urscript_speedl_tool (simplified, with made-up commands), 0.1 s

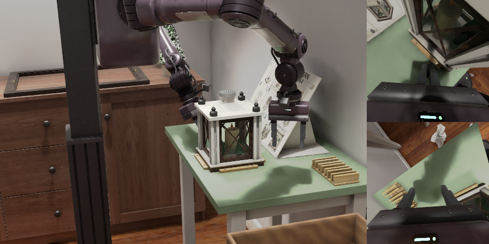R 282 548 1451, 0 100 0, -97 0 25, 66. L 58 629 1787, 41 87 -29, -58 0 -81, 7. Base. Camera 682, -1 31 95, 100 4 0

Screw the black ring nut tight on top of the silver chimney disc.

right: speedl(in_tool([0.000, 0.000, 0.000, 0.00, 0.00, 0.00]), a=5)
right: rq_move(101)
left: speedl(in_tool([0.108, 0.000, -0.184, 0.00, 0.00, 0.00]), a=5)
left: rq_move(255)
set_base([0.000, 0.000, 0.00])
